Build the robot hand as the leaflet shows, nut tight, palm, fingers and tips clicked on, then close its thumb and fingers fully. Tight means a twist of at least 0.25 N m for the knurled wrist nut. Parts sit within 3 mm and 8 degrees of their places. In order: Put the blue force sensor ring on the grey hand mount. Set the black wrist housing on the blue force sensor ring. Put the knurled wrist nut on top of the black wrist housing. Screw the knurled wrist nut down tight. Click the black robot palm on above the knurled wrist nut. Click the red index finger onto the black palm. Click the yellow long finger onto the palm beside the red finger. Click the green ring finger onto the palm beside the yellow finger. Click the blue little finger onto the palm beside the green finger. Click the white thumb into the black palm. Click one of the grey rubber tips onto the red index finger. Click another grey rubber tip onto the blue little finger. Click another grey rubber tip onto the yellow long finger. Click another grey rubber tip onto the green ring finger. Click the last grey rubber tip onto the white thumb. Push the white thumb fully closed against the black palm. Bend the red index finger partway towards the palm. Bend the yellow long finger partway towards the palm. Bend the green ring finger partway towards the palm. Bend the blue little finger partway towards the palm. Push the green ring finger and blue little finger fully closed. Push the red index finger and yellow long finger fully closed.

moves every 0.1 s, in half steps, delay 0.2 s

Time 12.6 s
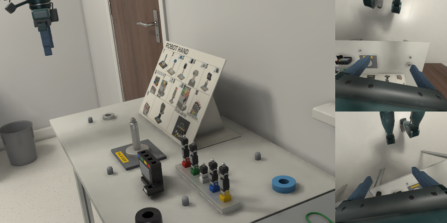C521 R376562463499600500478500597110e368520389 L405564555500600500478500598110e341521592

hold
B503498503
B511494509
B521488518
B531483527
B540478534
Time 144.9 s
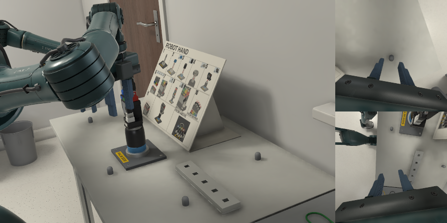C521 R468586468500600501570500572040e467543394 L414635608500600500406500535040e344554610

L500522500500500500491
L498542498
L498550498
L498542500
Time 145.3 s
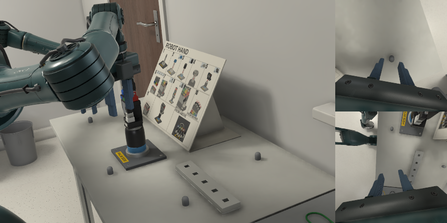C521 R468586468499600501570500572040e466543394 L414638608500600500406500535035e344554610

L498526500
hold
hold
L500500500500500500479
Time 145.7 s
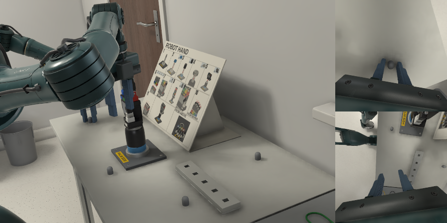C521 R468586468499600501570500572040e467543394 L414645607500600500406500535031e346558610

hold
hold
hold
hold
hold
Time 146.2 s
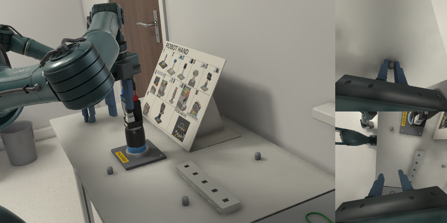C521 R468586468499600501570500572040e467543394 L414646607500600500406500535016e346558610

hold
L500500500500500500495
hold
L502498500
L502490500
L500464500
L498444500500500500504
L500458500
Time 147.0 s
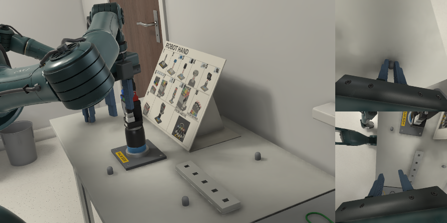C521 R468586468499600500570500572040e467543394 L414645607500600500406500535014e346558610

L500486500
hold
hold
L509480486500494500500
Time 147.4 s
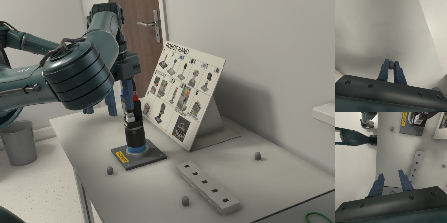C521 R468586468499600501570500572040e467543394 L414637607500600500406500535014e343555610

L520458471500488500500
L530440457500484500500
L534430450500482500500
L535424445500480500500
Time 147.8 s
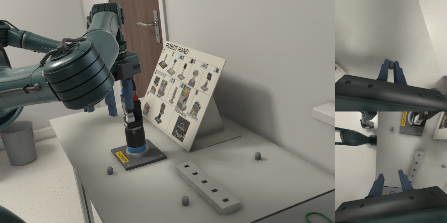C521 R468586468499600500570500572040e467543394 L415634606500600500405500532014e345553610

L535422445500480500500
L537422445500480500500e538460488
L537424445498480500500e540458485
L537424445498480500500e541456481
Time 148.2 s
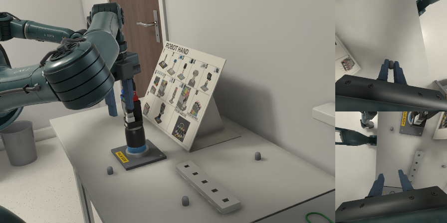C521 R468586468499600500570500572040e467543394 L424616593500600500401500517014e351547609

L537426445500480500500e543460479
L539426443500480500500
L540430438500478500500
L543438434500478500500
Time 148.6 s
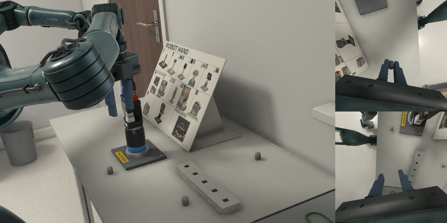C521 R468586468499600500570500572040e467543394 L431602583500600500400500504014e360538605

L547444431500480500500
L550450428500480500500
L552454426500480498500e559466449
L551460424500480498500e560470444
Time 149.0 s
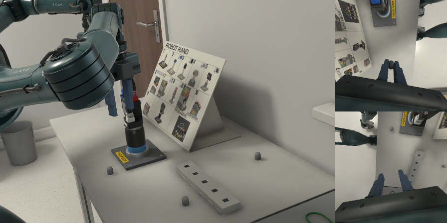C521 R468586468500600500570500572040e467543394 L441586567500600500401500486014e372530597

L553464421500480500500e559474439
L553468423500480500500
L550470428500482498500
L540472438500484498500
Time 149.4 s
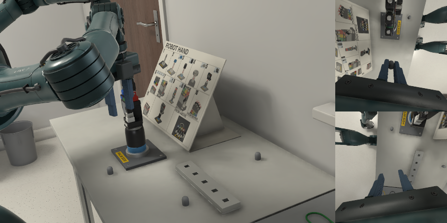C521 R468586468500600500570500572040e467543394 L452576550500600500404500470014e386524585

L529480455500488498500
L515490476
L505498493
hold
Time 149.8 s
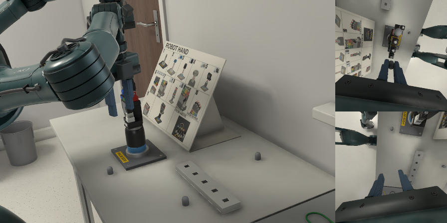C521 R468586468500600500570500572040e467543394 L461571537500600500409500459014e395521573

hold
hold
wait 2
L500510500
L500520500
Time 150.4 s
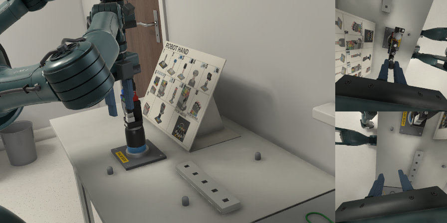C521 R468586468499600501570500572040e467543394 L462570536500600500409500459014e396521572

L498522500
L498520500
L500522500
L500528500
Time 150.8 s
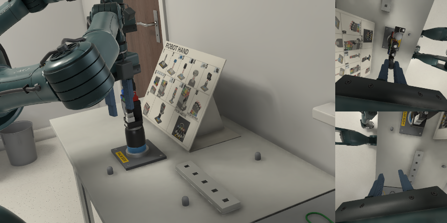C521 R468586468499600501570500572040e467543394 L462574536500600500409500459014e396522573

L500530500
L500536500
L500532500
L500524500
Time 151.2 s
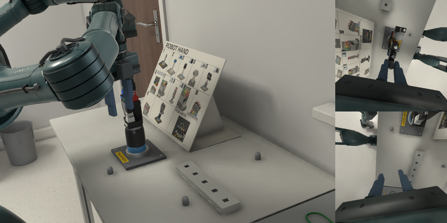C521 R468586468500600501570500572040e467543394 L462577536501600500409501459015e396524574

L500524500499500504504
hold
hold
hold
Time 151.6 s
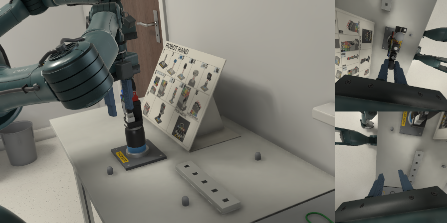C521 R467586468500600501570500572040e467543394 L462579536501600500409501458016e396524574

hold
L500512500
L500500500
L500498500
hold
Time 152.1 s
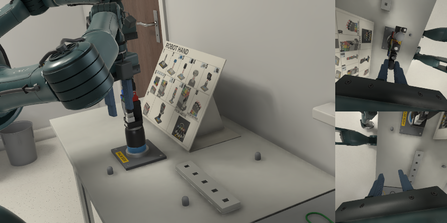C521 R468586468500600501570500572040e467543394 L462579536500600500409500458016e396525574

hold
hold
L500500500500500500518
L500504500
hold
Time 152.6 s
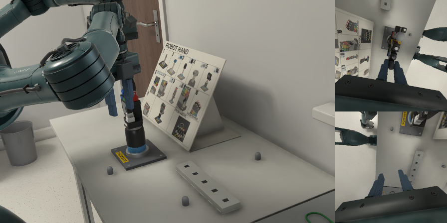C521 R468586468499600501570500572040e467543394 L462579536500600500409500459016e396525574

hold
hold
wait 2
R492516512500488500500 L498476500
R485534524500476498500 L495454507
